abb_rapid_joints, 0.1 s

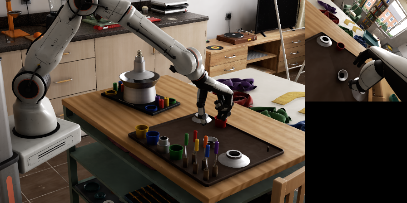R joints 54 28 99 37 26 -74, 515 -499 1002, -1 -7 -100, 91 -40 2, 66, tips 22 23 177, 34 110 178, 9 110 178, -14 58 93, -30 55 85. Torso joints 595. Base. Camera -938 -1165 1703, 78 51 -37, 55 -84 0
MoveAbsJ [53.8,28.0,99.3,36.6,25.9,-73.9], vmax, fine, tool0;
g_MoveTo 66.1;
Set_thumb [21.8,22.7,176.6];
Set_index [34.1,110.0,178.2];
Set_middle [9.0,110.1,178.0];
Set_ring [-14.2,57.6,93.4];
Set_little [-30.2,55.4,84.7];
Set_torso [595.0];
Set_base [0.0,0.0,0.0];

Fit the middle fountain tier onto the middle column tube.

MoveAbsJ [58.1,32.8,94.5,38.8,28.0,-80.9], vmax, fine, tool0;
g_MoveTo 65.8;
Set_thumb [21.8,22.8,176.6];
Set_index [34.0,110.1,178.1];
Set_middle [9.0,110.0,178.2];
Set_ring [-14.3,57.7,93.6];
Set_little [-29.7,55.5,84.2];
Set_base [-0.2,-0.1,0.0];
